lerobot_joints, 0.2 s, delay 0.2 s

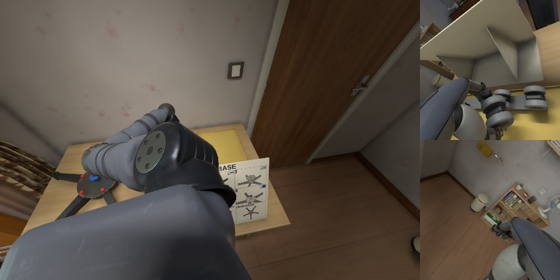R joints -3 124 18 121 101 -55 45, 463 -310 532, 0 0 -100, 100 0 0, 96, tips 15 -12 123, 21 106 124, 4 106 125, -13 107 122, -28 104 102. L joints -54 33 60 92 93 -96 -113, 96 556 150, 1 4 -100, -39 92 4, 40, tips 15 -19 124, 25 -74 125, 7 -74 125, -10 -41 57, -21 -40 52. Torso joints 860. Base. Head 72 48. Camera 75 76 769, 21 63 -74, 95 -32 0
{"right_j1.pos": -2.6, "right_j2.pos": 124.0, "right_j3.pos": 18.3, "right_j4.pos": 121.4, "right_j5.pos": 101.0, "right_j6.pos": -55.2, "right_j7.pos": 45.1, "right_grip.pos": 100, "right_thumb_x.pos": 14.9, "right_thumb_y.pos": -12.0, "right_thumb_z.pos": 123.1, "right_index_x.pos": 21.1, "right_index_y.pos": 105.6, "right_index_z.pos": 124.2, "right_middle_x.pos": 3.9, "right_middle_y.pos": 106.3, "right_middle_z.pos": 125.3, "right_ring_x.pos": -12.5, "right_ring_y.pos": 106.7, "right_ring_z.pos": 121.6, "right_little_x.pos": -28.2, "right_little_y.pos": 104.4, "right_little_z.pos": 102.2, "left_j1.pos": -53.8, "left_j2.pos": 33.2, "left_j3.pos": 59.6, "left_j4.pos": 92.3, "left_j5.pos": 92.6, "left_j6.pos": -95.8, "left_j7.pos": -112.6, "left_grip.pos": 42, "left_thumb_x.pos": 15.3, "left_thumb_y.pos": -18.9, "left_thumb_z.pos": 124.4, "left_index_x.pos": 24.6, "left_index_y.pos": -73.7, "left_index_z.pos": 125.1, "left_middle_x.pos": 7.5, "left_middle_y.pos": -74.0, "left_middle_z.pos": 125.1, "left_ring_x.pos": -9.7, "left_ring_y.pos": -41.2, "left_ring_z.pos": 57.2, "left_little_x.pos": -21.5, "left_little_y.pos": -40.4, "left_little_z.pos": 52.0, "t1.pos": 859.5, "forward.pos": 0.0, "left.pos": 0.0, "turn_left.pos": 0.0, "pan.pos": 71.6, "tilt.pos": 48.0}

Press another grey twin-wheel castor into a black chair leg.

{"right_j1.pos": -2.8, "right_j2.pos": 124.1, "right_j3.pos": 18.3, "right_j4.pos": 121.5, "right_j5.pos": 100.8, "right_j6.pos": -55.0, "right_j7.pos": 45.3, "right_grip.pos": 100, "right_thumb_x.pos": 14.9, "right_thumb_y.pos": -12.0, "right_thumb_z.pos": 123.1, "right_index_x.pos": 21.1, "right_index_y.pos": 105.6, "right_index_z.pos": 124.3, "right_middle_x.pos": 3.9, "right_middle_y.pos": 106.3, "right_middle_z.pos": 125.3, "right_ring_x.pos": -12.6, "right_ring_y.pos": 106.7, "right_ring_z.pos": 121.6, "right_little_x.pos": -28.2, "right_little_y.pos": 104.3, "right_little_z.pos": 102.2, "left_j1.pos": -58.9, "left_j2.pos": 12.2, "left_j3.pos": 74.3, "left_j4.pos": 99.4, "left_j5.pos": 93.1, "left_j6.pos": -95.5, "left_j7.pos": -106.4, "left_grip.pos": 26, "left_thumb_x.pos": 19.2, "left_thumb_y.pos": -59.0, "left_thumb_z.pos": 109.4, "left_index_x.pos": 21.8, "left_index_y.pos": -52.2, "left_index_z.pos": 119.0, "left_middle_x.pos": 6.0, "left_middle_y.pos": -52.2, "left_middle_z.pos": 117.1, "left_ring_x.pos": -10.7, "left_ring_y.pos": -42.6, "left_ring_z.pos": 55.9, "left_little_x.pos": -21.6, "left_little_y.pos": -41.9, "left_little_z.pos": 50.6, "t1.pos": 860.4, "forward.pos": 0.0, "left.pos": 0.0, "turn_left.pos": 0.0, "pan.pos": 71.6, "tilt.pos": 48.0}
